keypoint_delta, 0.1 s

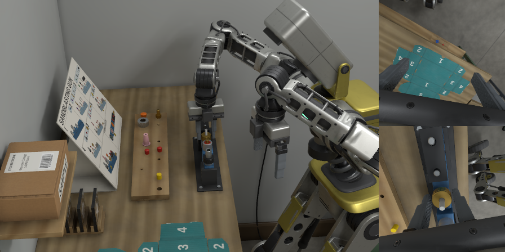R 22 1146 1705, 0 100 0, 99 0 13, 37. L 162 889 1214, 0 100 0, 32 0 -95, 110. Camera 1244, -2 55 84, 100 3 0

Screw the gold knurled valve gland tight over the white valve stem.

R500492500508500478492500522 L500500500
